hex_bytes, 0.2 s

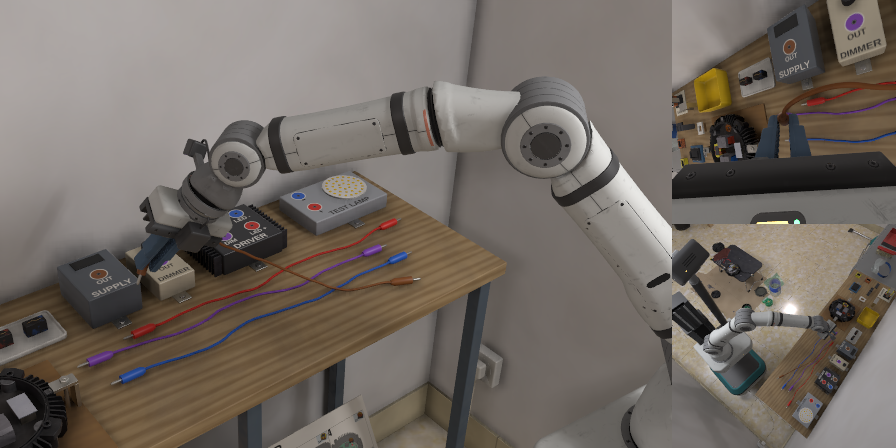R -232 702 996, -60 80 7, 73 50 47, 11. Camera 850, 2 54 84, 100 -4 0

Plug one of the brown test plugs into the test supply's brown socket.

93F7FD89572D8664A5FFF
